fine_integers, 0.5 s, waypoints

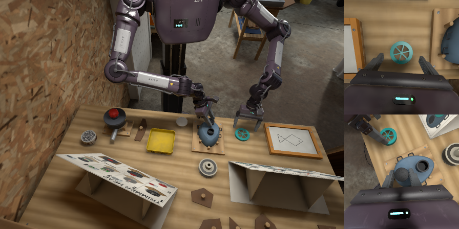R 410 88 94, 33 44 -84, 80 -60 0, 40. L 463 269 59, 29 -13 -95, -41 -91 0, 100. Base. Camera 950 -258 902, -60 15 -78, 21 98 3
41003,8829,9392,-24917,-12496,-7460,3989,46296,26860,5913,29656,-6307,4845,9986,0,0,0

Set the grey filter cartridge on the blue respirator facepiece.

40905,8579,9852,-24915,-12488,-7475,5249,46321,26876,5872,29654,-6307,4843,9986,-6,6,-1
